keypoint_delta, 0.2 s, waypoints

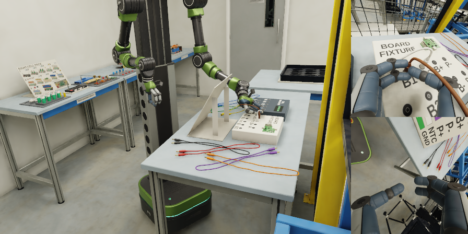R -142 499 1484, 30 84 -46, 46 -55 -70, 18, tips 0 -19 130, 12 17 131, -12 17 131. L 416 568 1417, 46 47 -76, -81 -14 -57, 0, tips 0 6 127, 12 -10 133, -12 -4 126. Base. Camera 1505, -3 36 93, 100 7 0

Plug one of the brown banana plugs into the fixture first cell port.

R501500499498502504502498497t500500500i500500500m500500500 L500499500500501501500501501t500489491i500516490m500501499 B500500500
